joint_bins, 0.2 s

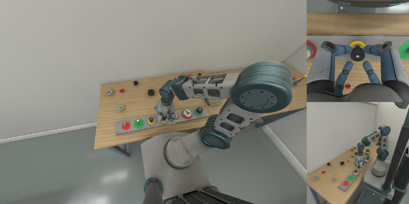R joints 79 -120 0 133 0 46 -4, 295 12 67, 0 0 -100, 71 70 0, 47, tips 0 -33 156, 33 0 157, 0 33 157, -33 0 157. Torso joints 576. Base. Head -12 56. Camera 9 148 686, 54 -12 -83, -21 -98 0

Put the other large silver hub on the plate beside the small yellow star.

121 131 125 118 128 140 122 105 128 123 128 132 128 128 128 132 128 125 128 128 128 128 128 128 128 128
